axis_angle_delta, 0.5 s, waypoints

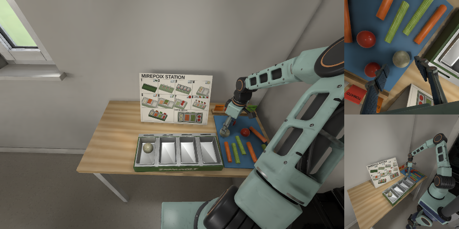R 489 -178 942, 0 0 -100, -72 69 0, 71. Base. Camera -1 135 1580, 67 -1 -74, -1 -100 0

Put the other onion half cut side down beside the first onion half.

position: 0.1 0.0 -3.3; rotation: -0.47 -0.88 0.10 0.1; gripper: 7.1
